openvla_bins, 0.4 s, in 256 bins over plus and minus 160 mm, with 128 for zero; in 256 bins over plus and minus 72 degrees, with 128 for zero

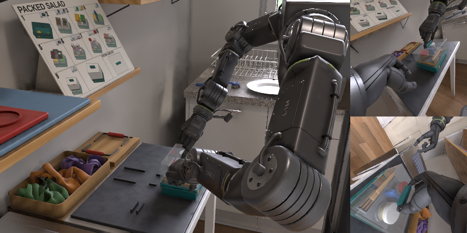R 36 109 1202, -37 81 46, -33 34 -88, 37, tips 13 6 105, 14 72 106, 5 38 53, -9 36 47, -18 35 43. L 31 178 997, 12 72 68, 64 47 -60, 11, tips 12 -23 105, 13 -56 105, 6 -37 62, -8 -34 55, -18 -33 50. Base. Camera 684, 1 -93 -37

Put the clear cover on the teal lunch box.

128 131 129 128 128 128 68 128 128 128 128 128 128 128 128 128 128 128 128 128 128 128 128 128 128 128 128 128 35 128 128 128 128 128 128 128 128 128 128 128 128 128 128 128 128 128 128
